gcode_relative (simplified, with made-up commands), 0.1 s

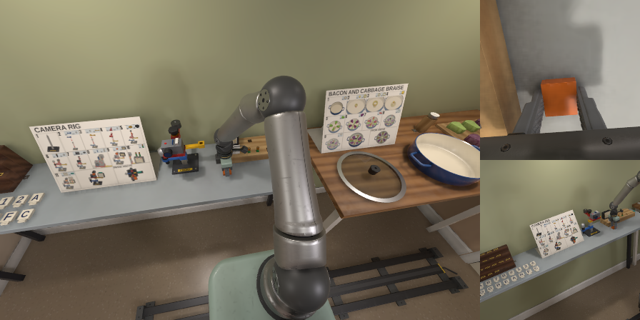R 539 111 15, 0 0 -100, -100 1 0, 37. Base. Camera 9 137 721, 64 -11 -76, -17 -99 0

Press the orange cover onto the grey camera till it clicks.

G91 G1 X-0.3 Y0.1 Z14.0 A0.0 B0.0 C2.0 S26.7
